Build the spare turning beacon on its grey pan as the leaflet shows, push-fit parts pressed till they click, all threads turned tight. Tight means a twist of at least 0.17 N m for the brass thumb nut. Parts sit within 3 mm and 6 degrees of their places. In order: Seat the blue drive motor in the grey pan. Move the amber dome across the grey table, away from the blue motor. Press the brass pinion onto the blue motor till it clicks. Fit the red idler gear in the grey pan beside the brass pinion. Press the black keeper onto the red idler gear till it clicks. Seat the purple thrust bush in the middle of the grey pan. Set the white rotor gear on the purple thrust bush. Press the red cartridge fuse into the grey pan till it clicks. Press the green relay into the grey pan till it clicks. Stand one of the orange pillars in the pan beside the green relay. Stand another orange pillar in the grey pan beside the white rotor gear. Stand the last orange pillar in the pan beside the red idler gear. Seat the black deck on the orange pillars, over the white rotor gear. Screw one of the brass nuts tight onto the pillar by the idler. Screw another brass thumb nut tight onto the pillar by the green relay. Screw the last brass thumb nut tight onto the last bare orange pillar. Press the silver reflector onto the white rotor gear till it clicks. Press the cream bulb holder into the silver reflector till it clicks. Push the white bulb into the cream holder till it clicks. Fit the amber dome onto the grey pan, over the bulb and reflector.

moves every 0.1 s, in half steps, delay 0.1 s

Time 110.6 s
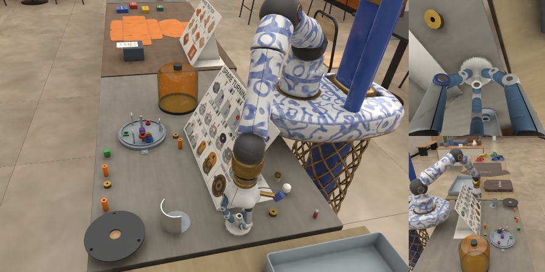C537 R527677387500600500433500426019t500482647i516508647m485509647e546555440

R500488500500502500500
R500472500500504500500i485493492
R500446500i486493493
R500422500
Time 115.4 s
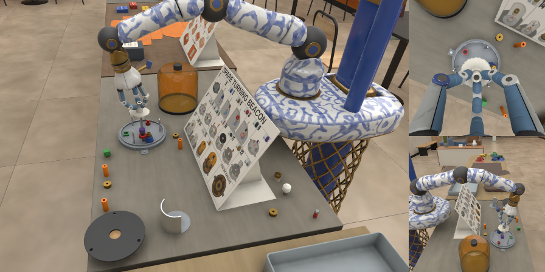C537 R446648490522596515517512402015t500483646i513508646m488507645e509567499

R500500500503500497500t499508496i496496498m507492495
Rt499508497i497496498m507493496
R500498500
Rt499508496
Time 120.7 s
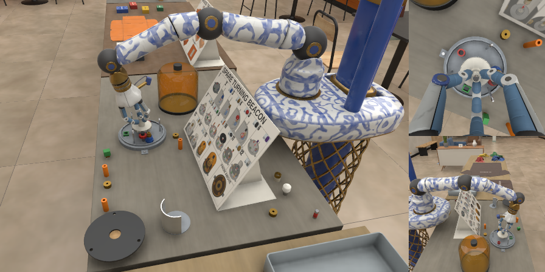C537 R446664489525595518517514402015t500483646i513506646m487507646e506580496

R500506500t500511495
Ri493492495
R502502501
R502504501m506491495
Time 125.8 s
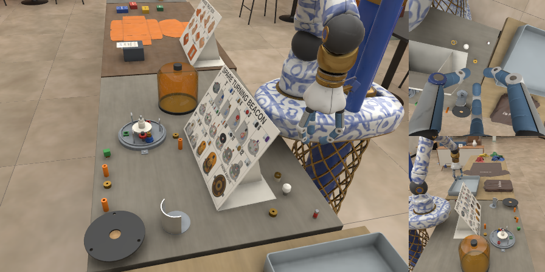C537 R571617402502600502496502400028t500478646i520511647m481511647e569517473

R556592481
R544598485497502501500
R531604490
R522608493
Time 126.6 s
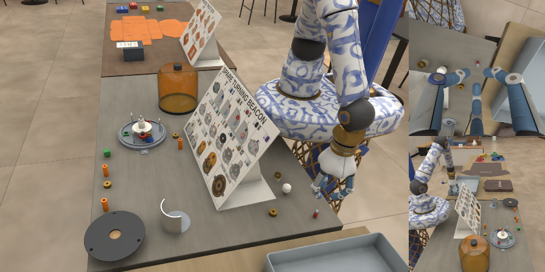C537 R586660396500600501494501400028t500478646i520511647m481511647e569533446

R497536501
R497518501
R500506500
hold
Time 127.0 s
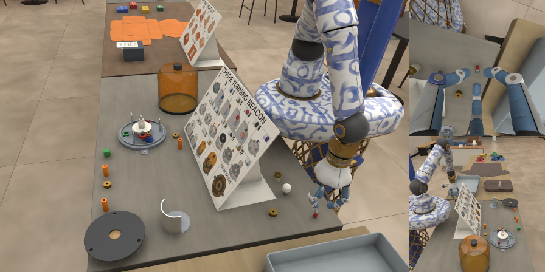C537 R586667396500600500494500400028t500478646i520511647m481511647e569538441

hold
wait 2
R496508499t500501500i498499499m503499499
R495518496t500505498i493496497m507496497
R493532495t500501500i498499499m502499499
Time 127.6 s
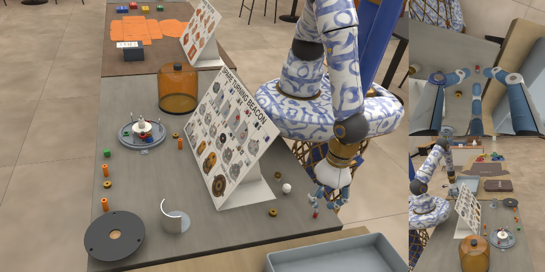C537 R585667396500600500494500400028t500478646i519511646m481511647e569539440

R495542496t500504499i495497498m505497498
R497538497t500498502i503502502m497502502
R500526500t500498501
R499512502t500498501i503502502
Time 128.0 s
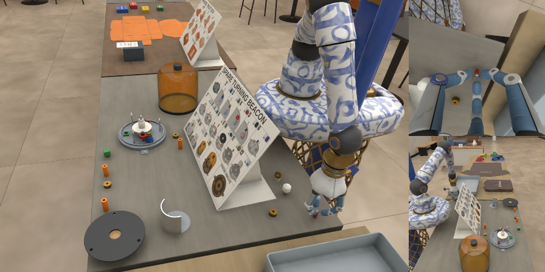C537 R584675395500600500494500400019t500481646i515509645m486508645e569544436

hold
hold
hold
R500498500500498500500t500505500i495497500m505497500
hold
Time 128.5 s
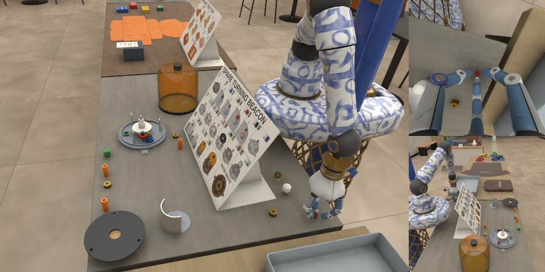C537 R584677395500600500494500400025t500479647i518511647m482510647e570545435

Rt500505500i495497500m505497500
R500500500500498500500t500505500i495497500m505497500
Rt500505500i495497500m505497500
Rt500505500i495497500m505497500
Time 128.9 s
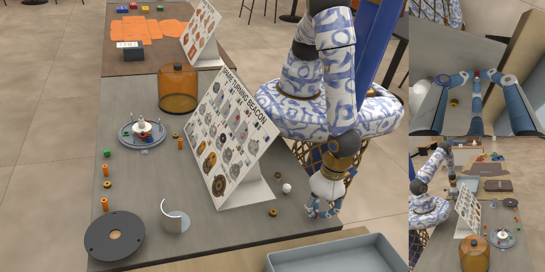C537 R584677395500600500496500400013t500485647i513507647m488507647e570545435

Rt500501500i498499499m502499499
R500500500500498500500t500504497i494497496m506496496
Rt500507495i490494493m510494493
R500498500t500509495i488493493m512493493
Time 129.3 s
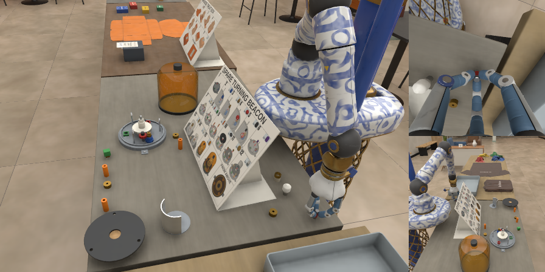C537 R584677395500600500497500400008t500487647i511506647m490506647e569545435

R500484500500502500500i489494494
R500466500500504500500m511494494
R499446502
R497430501e487458540
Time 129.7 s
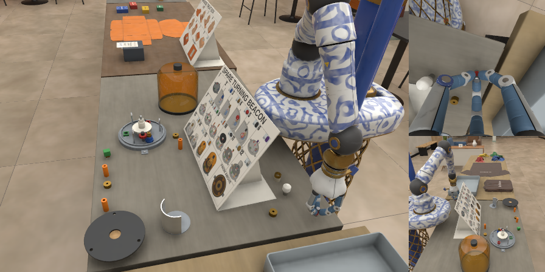C537 R584673395500600500496500400006t500488646i510506646m490505646e569543437

R493412502e485452552
R491398501e488448560
R489392502
R482392504
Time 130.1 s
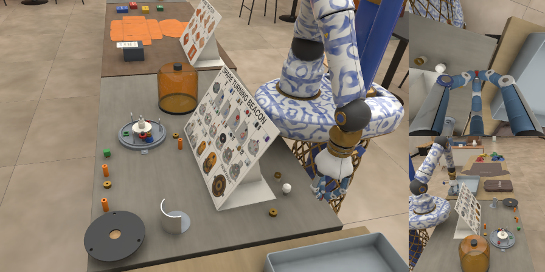C537 R583655395500600500495500400006t500488646i510506646m490505646e567532448

R474394505
R467396507
R459400508
R447406510
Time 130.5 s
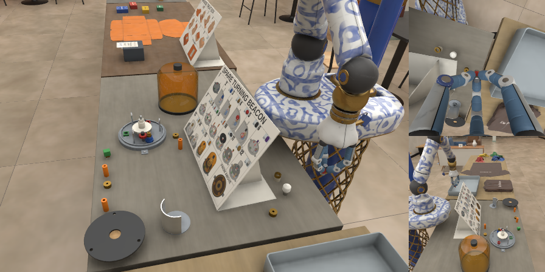C537 R578632396500600500495500400006t500488646i510506646m490505646e567522462

R433416513
R421428517500500500500
R409448519
R400466522
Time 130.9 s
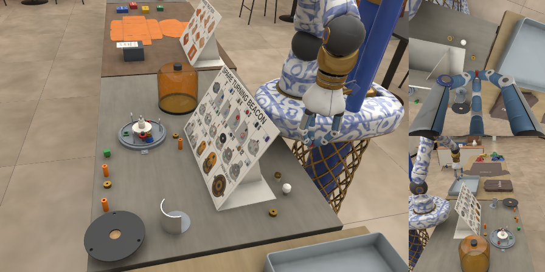C537 R564614400500600500495500400006t500488646i510506646m490505646e568517474

R395486524
R393502524500500500500
R395514524
R396520527
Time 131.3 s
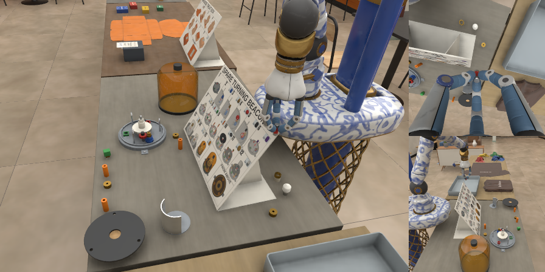C537 R542610405500600500495500400006t500488646i510506646m490505646e564517477

R398524532
R399526537
R403526543i490493494m512495494
R405526548
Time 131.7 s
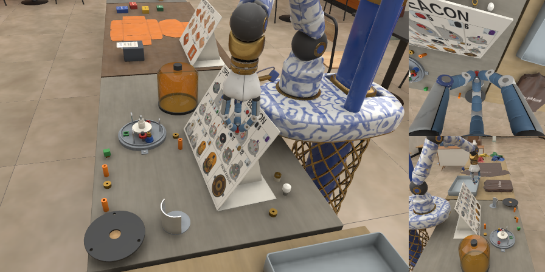C537 R520615412500600500495500400006t500488646i510506646m490505646e554521478

R409526554
R412526559
R418526565
R420526570
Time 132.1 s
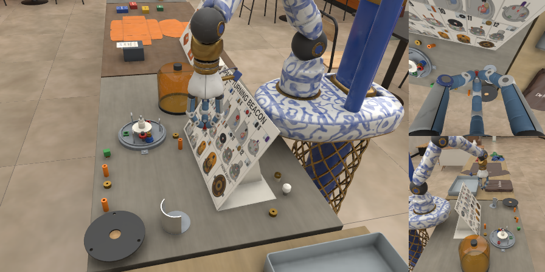C537 R500620424501600500495500400006t500488646i510505646m491505647e545524482

R426526577
R430526578
R435526582499500502500
R439526588
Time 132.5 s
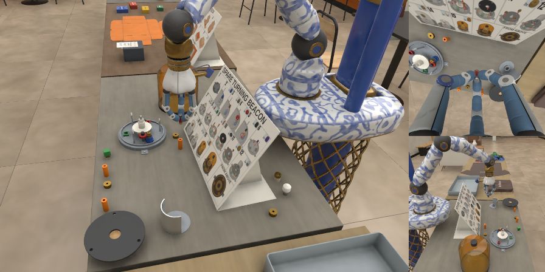C537 R484626440501600500495500400006t500488646i510505646m491505647e538528488

R446524593
R450524594
R451524595
R454524594
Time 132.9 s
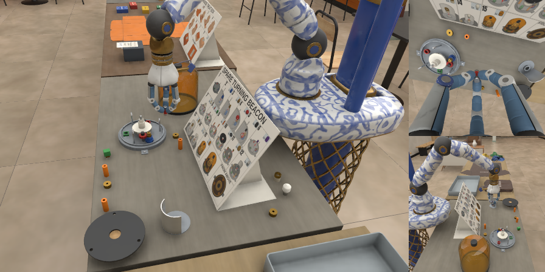C537 R472632460500600500495500400006t500488646i510505646m491505647e533531496

R458528595
R458530595e475526548
R458538593i489494494m511494494
R458548589
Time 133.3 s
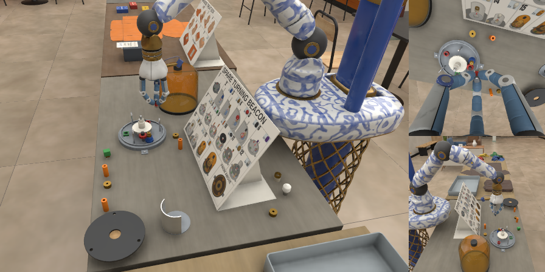C537 R462638480500600500495500400006t500488646i510505646m491505647e528536506

R461558581499500502500
R466568575
R474580563
R481584544
